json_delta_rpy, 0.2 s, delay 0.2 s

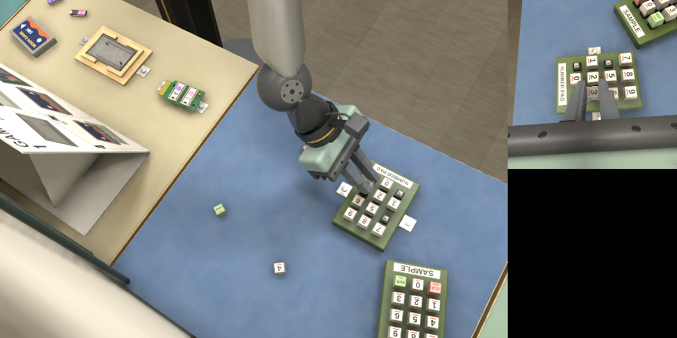R 585 -351 70, 65 0 -76, 0 -100 0, 14. Base. Camera 673 -671 822, -31 29 -90, 83 54 -11

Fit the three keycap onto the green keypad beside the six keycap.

{"arm": {"position": {"x": 0.0, "y": 0.1, "z": -6.5}, "grip": 0.00}}
